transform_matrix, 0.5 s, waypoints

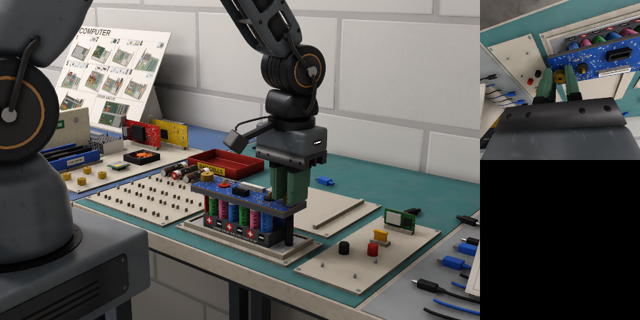R 431 -155 899, -1 1 -100, 15 99 0, 19. Base. Camera -319 -603 1213, 78 56 -29, 58 -81 -1
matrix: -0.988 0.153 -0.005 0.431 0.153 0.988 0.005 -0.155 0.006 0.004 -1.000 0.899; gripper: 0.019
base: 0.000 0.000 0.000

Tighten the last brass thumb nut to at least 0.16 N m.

matrix: -1.000 0.020 -0.006 0.431 0.020 1.000 0.004 -0.155 0.006 0.004 -1.000 0.899; gripper: 0.034
